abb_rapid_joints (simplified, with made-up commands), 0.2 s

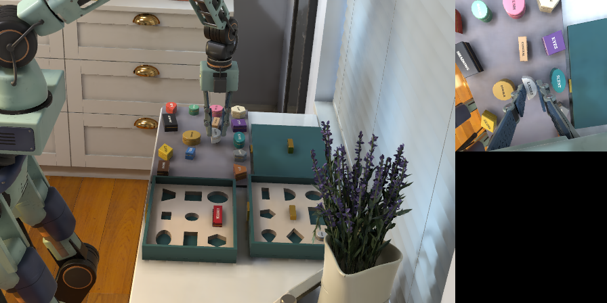R joints -13 55 28 95 -38 39 -34, 467 295 55, 1 1 -100, 100 10 1, 25. Torso joints 392. Base. Camera 466 -1461 1015, 2 86 -51, 100 1 5
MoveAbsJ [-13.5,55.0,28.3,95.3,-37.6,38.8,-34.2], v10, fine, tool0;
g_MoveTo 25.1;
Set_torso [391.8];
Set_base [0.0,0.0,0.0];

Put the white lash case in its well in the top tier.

MoveAbsJ [-11.1,52.3,29.9,95.9,-36.1,41.3,-36.4], v150, fine, tool0;
g_MoveTo 20.4;
